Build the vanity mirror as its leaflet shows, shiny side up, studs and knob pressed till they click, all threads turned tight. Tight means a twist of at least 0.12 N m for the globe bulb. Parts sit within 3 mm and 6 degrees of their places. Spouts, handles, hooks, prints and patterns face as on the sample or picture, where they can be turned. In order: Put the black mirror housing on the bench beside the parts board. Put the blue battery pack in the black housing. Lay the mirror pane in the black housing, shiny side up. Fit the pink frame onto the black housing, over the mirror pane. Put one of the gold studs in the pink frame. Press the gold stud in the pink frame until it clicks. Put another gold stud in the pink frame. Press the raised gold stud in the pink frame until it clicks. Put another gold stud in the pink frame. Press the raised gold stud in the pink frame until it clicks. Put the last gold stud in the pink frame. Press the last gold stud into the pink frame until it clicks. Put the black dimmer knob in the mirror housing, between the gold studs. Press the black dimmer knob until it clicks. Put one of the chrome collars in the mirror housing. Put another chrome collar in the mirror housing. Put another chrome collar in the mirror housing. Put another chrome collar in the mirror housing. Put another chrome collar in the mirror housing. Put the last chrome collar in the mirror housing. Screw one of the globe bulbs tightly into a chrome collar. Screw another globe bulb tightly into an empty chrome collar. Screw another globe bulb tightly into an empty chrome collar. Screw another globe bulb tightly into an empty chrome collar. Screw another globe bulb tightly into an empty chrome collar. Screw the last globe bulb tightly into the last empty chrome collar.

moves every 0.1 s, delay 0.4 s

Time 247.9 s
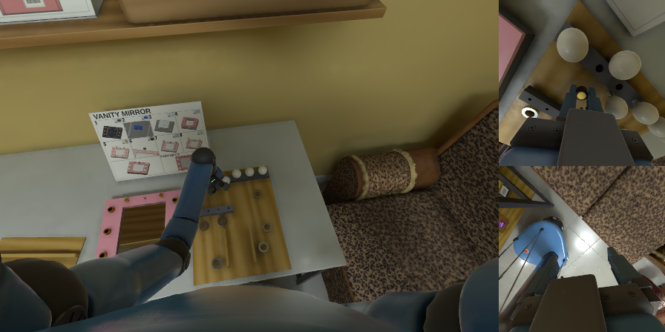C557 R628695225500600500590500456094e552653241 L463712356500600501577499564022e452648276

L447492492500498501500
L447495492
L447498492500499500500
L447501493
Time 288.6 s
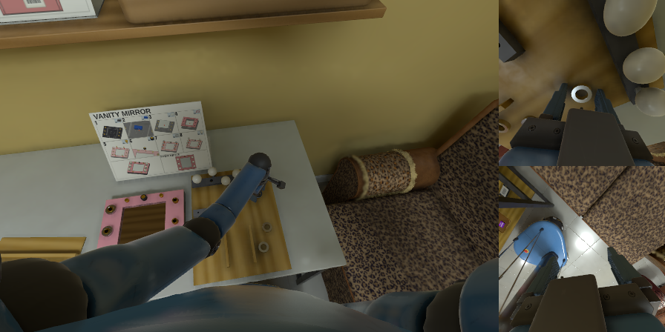C557 R628695225500600500590500456094e552653241 L509719354500600500554500584054e471640287

L500499500500500500490
L500493500500500500490
L500486500
L499476499
L496467499
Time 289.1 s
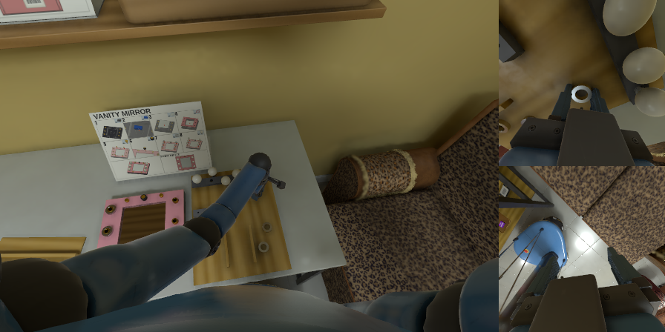C557 R628695225500600500590500456094e552653241 L509719354500600500553500585037e471640287

L483468498501500500500
L468475495501499500500
L458482493502499500500
L453487493502500501500
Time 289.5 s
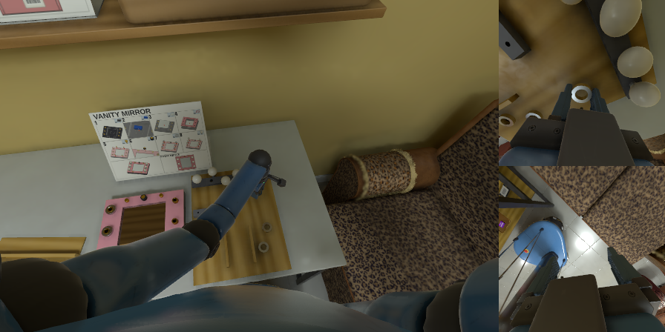C557 R628695225500600500590500456094e552653241 L509713354500600500553500585037e470641285

L451491493502500501500
L451492493502499501500
L451494493503499501500
L451496493503499501500
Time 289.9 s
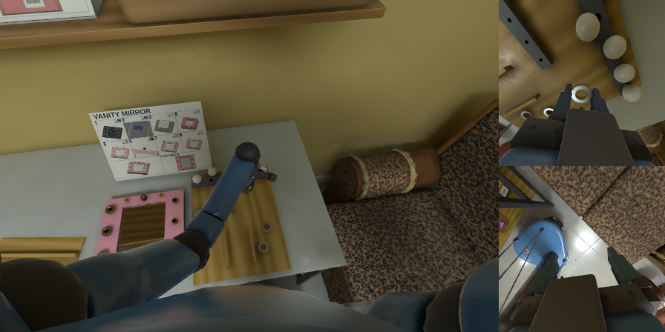C557 R628695225500600500590500456094e552653241 L494701352500600503553497585037e460647276

L451499492502500501500
L451501493502500501500
L451502493503499502500
L452504493503499502500
